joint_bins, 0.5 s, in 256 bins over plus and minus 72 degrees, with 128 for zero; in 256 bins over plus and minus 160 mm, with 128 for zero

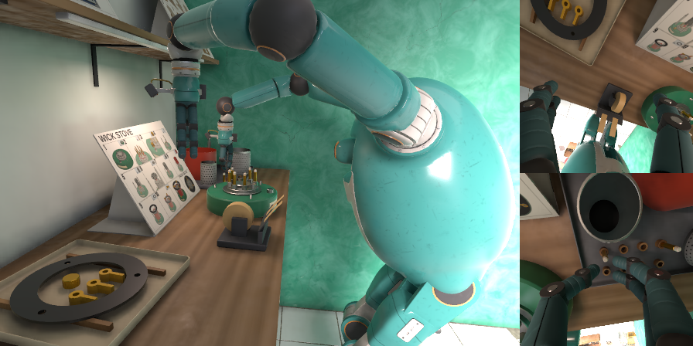R joints 119 52 -114 66 115 -69 114, 626 -260 91, 3 -8 -100, 12 -99 9, 17, tips 0 -18 145, 12 16 147, -12 16 146. L joints 128 80 -94 96 -67 91 -19, 501 287 263, 1 0 -100, 50 -87 1, 126, tips 0 75 145, 12 -74 147, -12 -74 147. Torso joints 434. Base. Camera 148 945 386, 26 -94 -24, -96 -27 4

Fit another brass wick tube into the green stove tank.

127 128 128 127 128 128 128 34 128 128 128 128 128 128 128 128 128 128 128 128 128 128 128 128 255 128 128 128 128 128 128 128 128 128 128 128 128 128
